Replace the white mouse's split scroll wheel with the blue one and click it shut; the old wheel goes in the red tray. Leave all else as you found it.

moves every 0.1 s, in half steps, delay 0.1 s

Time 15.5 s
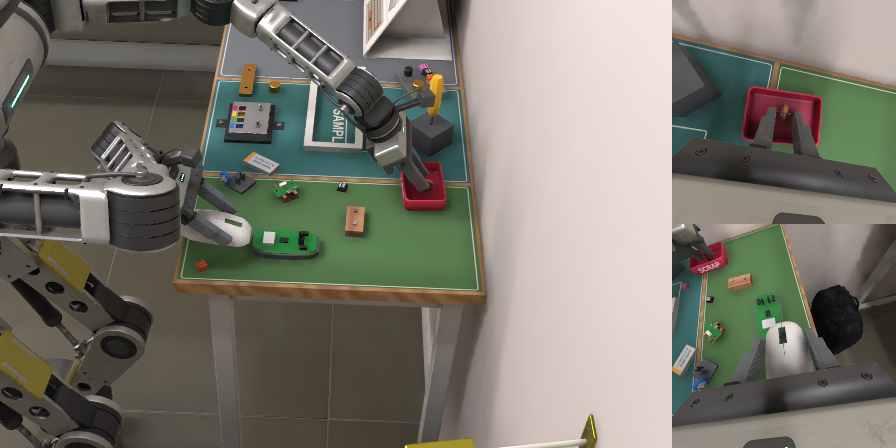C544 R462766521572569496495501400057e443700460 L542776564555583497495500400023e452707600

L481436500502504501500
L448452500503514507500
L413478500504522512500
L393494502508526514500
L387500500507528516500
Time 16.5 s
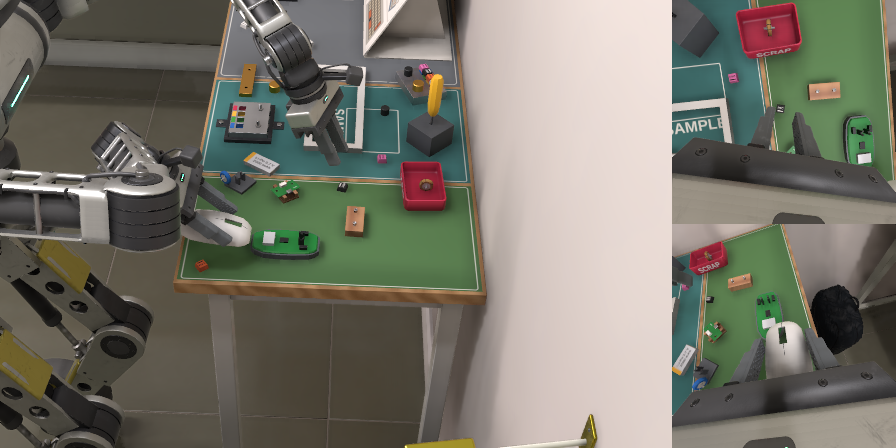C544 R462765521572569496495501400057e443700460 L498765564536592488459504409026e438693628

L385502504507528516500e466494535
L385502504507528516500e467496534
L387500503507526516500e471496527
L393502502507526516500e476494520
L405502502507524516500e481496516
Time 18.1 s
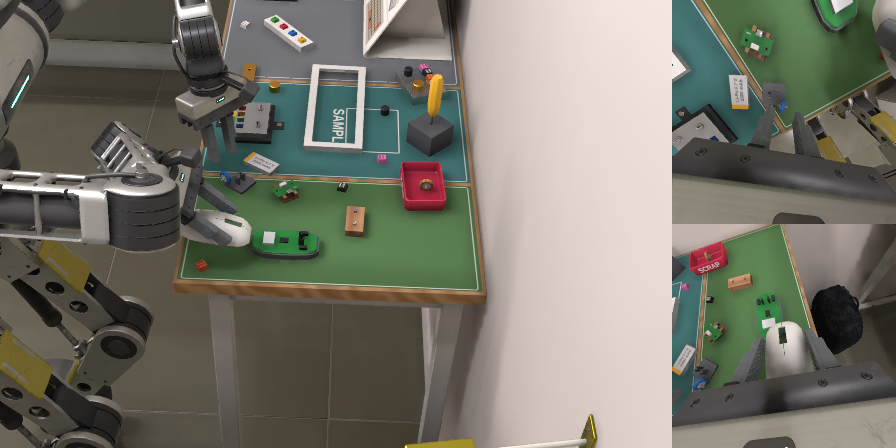C544 R462766521572569496495501400057e443700460 L455768566512598487429500429026e428694638

L502546501
L500532500
L500516500
L500504500
hold
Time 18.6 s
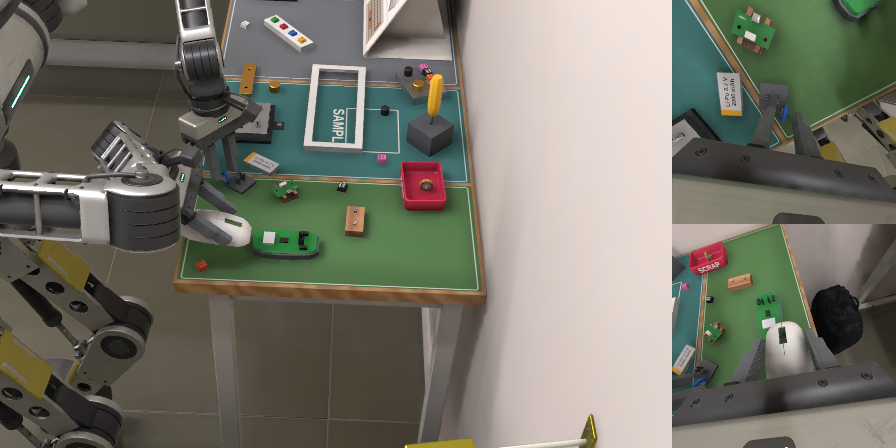C544 R462766521572569496495501400057e443700460 L455777566513598488430500428026e430697637

L500500500500500500481
L500500500
hold
L500500500500500500497
hold
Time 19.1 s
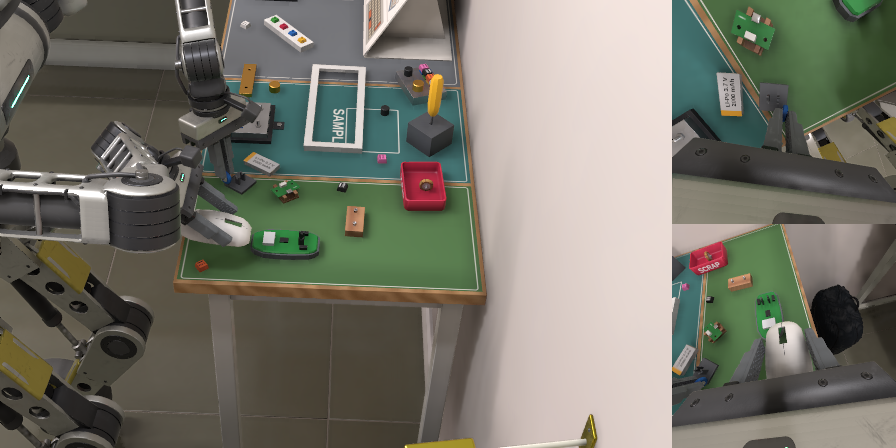C544 R462766521572569496495501400057e443700460 L455777566513598488431500428007e430697637

hold
L500498500
L500486500
L500472500
L503452495500498500500
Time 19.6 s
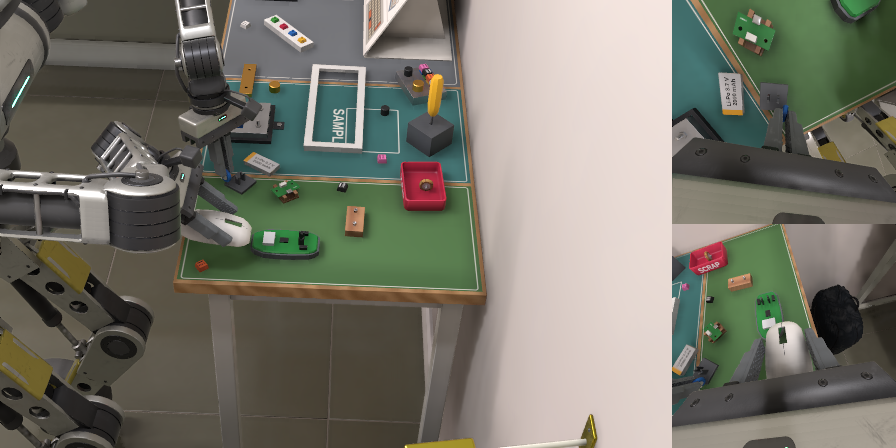C544 R462766521572569496495501400057e443700460 L455774566513598488431500428006e429696638

L511436486499494502500
L531438465499482502500e525464471
L547452447499470502500e547460444
L556462436499464502500e554468432
L558468433500464500500
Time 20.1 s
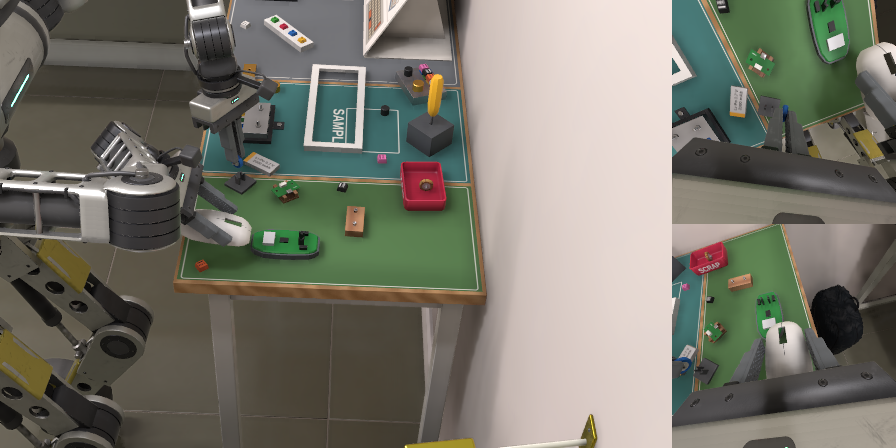C544 R462766521572569496495501400057e443700460 L464760556514599490446499416006e436688628

L559480431498464499500
L559492431497462501500
L561506432497462501500
L561518432497464501500
L556524436498466499500
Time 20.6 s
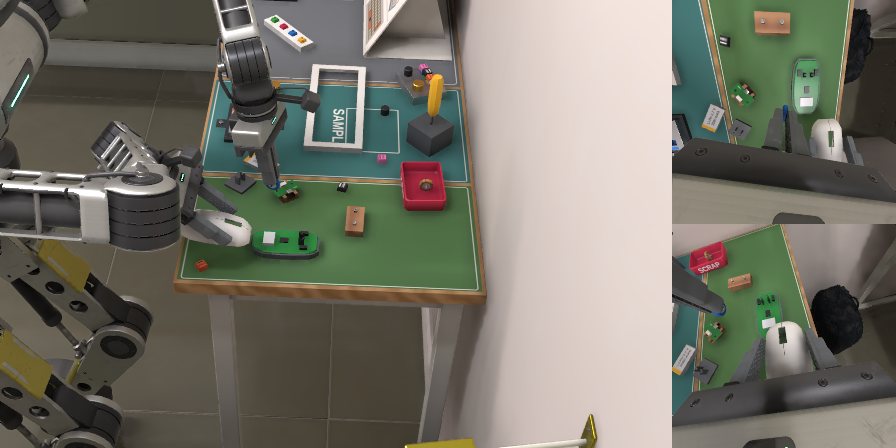C544 R462766521572569496495501400057e443700460 L480759537515599494477497403006e448688607

L549526444498470499500
L535520458498478499500
L523512474498488499500
L512506489498494499500
hold
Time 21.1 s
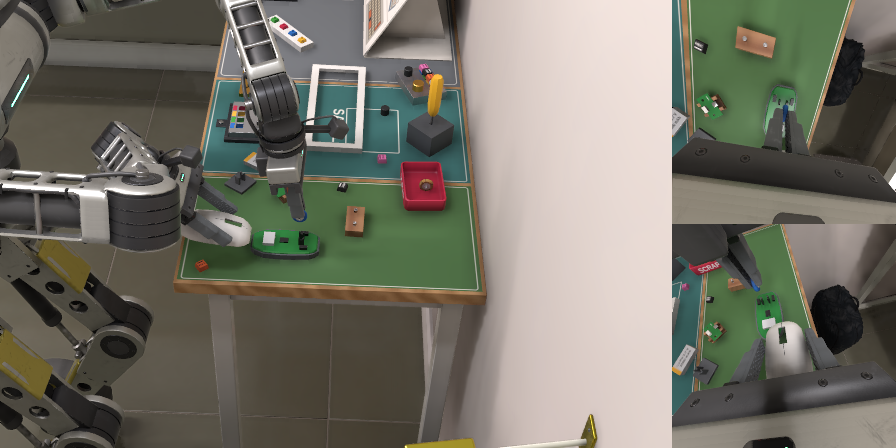C544 R462766521572569497495501400057e443700460 L489764527516599495495496400006e452691594

hold
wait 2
L500506500503500499500
L500514500507500500500
L500528500510498499500e504502474
L500536500510498499500
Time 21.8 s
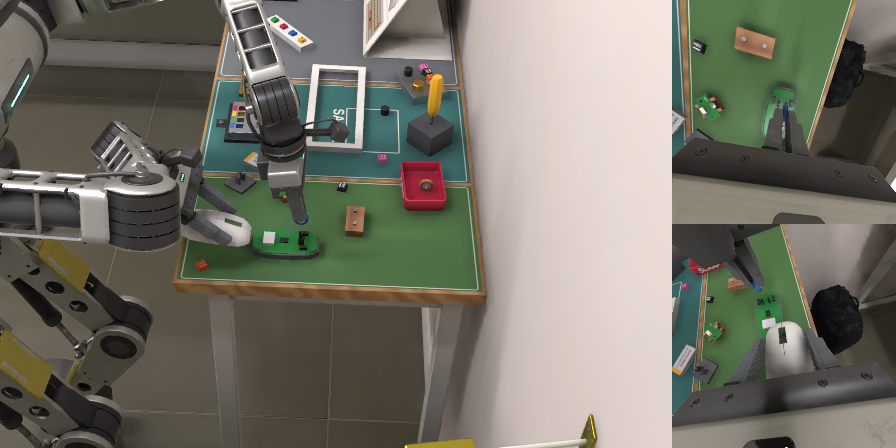C544 R462766521572569496495501400057e443700460 L489766527517599498495499400006e453692592

L500534500507500500500
L500528500
L500522500
L500516500
L500508500
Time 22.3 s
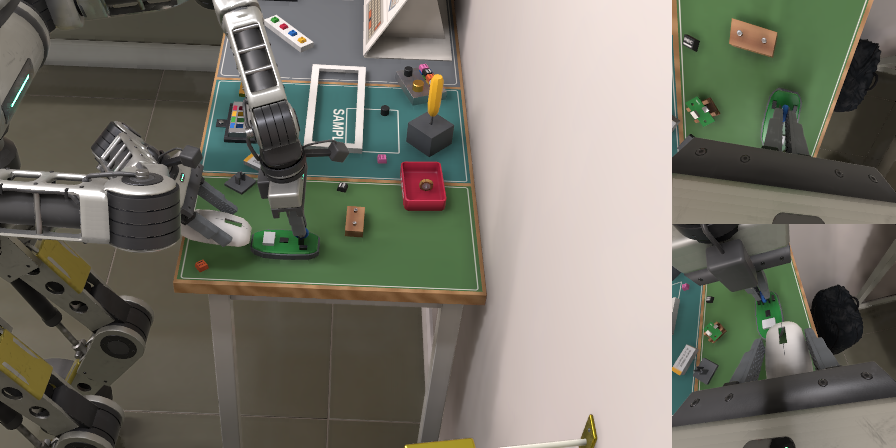C544 R462766521572569496495501400057e443700460 L489773527517598503496503400006e454695589

L500502500500500500517
hold
hold
hold
L500498500
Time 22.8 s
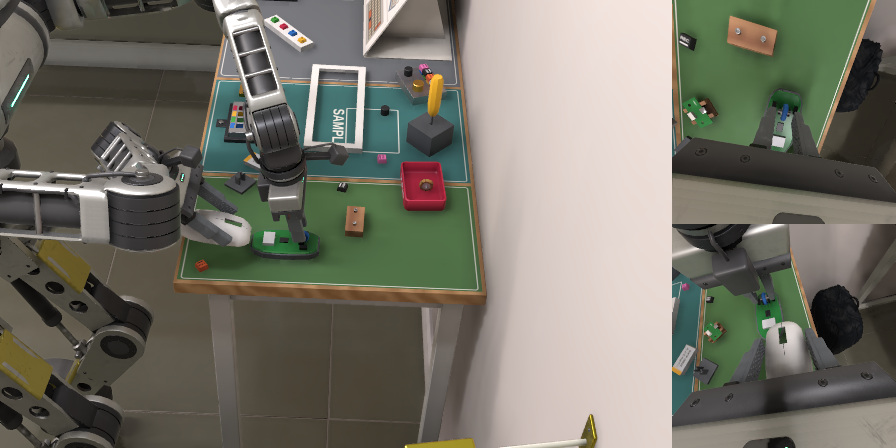C544 R462766521572569496495501400057e443700460 L489774528517599503496504400023e454695589

L500488500
R502498501 L501476503500500500540
R510490499 L509462515500500500540
R523482498499500497500 L519452533500500500540
R549470497499500490500 L536454556500500500521
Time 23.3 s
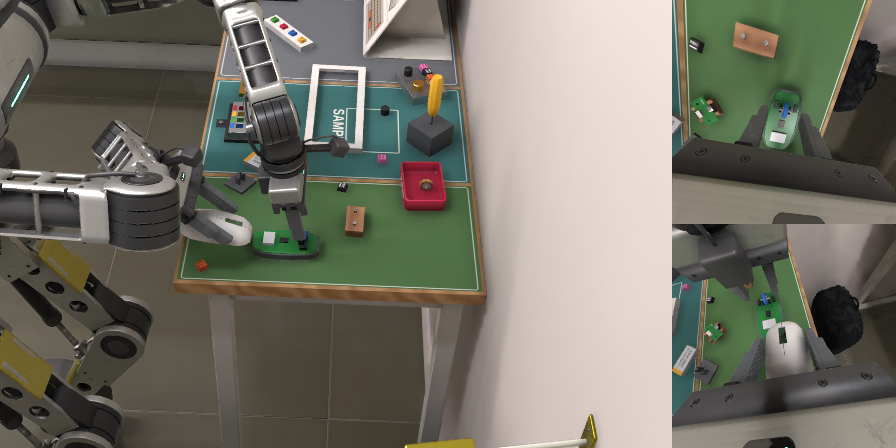C544 R463764521572569496495501400057e443698459 L490768530517598503496503400068e453691592

R573466496498498485500 L544466572
R583490495498498485500 L546474574
R577522494499500487500 L540478565
R554530496499500490500 L530484547
R532524498 L517492529
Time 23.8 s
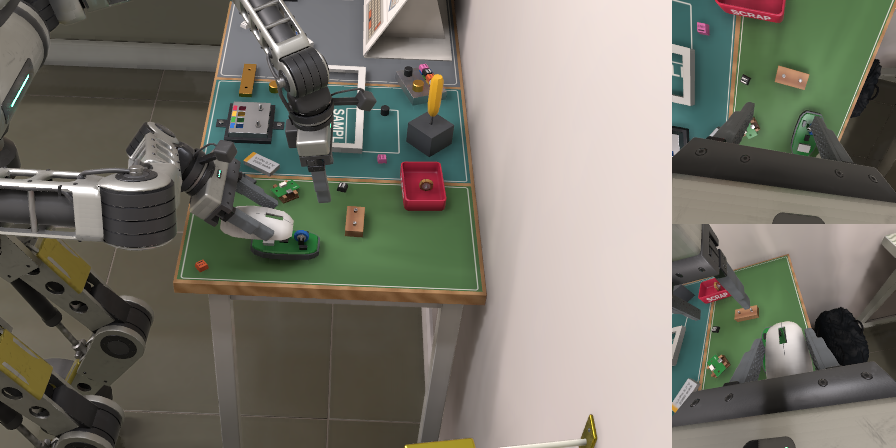C544 R482763520580560495495499400057e443698458 L501760547517599503496503400080e450690603

R514512500 L509496512
L502498504
R500502500501500498500
hold
hold
